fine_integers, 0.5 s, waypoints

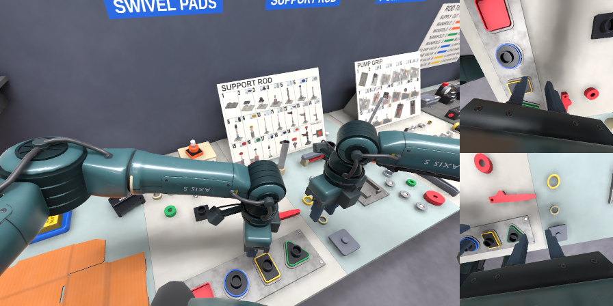R 338 -300 107, -1 0 -100, 19 -98 0, 35. L 326 -121 65, 1 3 -100, 96 -27 0, 36. Base. Camera 112 -20 536, 74 -18 -65, -23 -97 0
33801,-30007,10725,-31269,-2948,140,3549,32643,-12131,6499,-24905,-18828,-509,3619,0,0,0

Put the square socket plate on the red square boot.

33791,-30006,10723,-31271,-2954,136,3549,47204,-2119,5291,-28444,-13349,-190,4419,3,-23,0
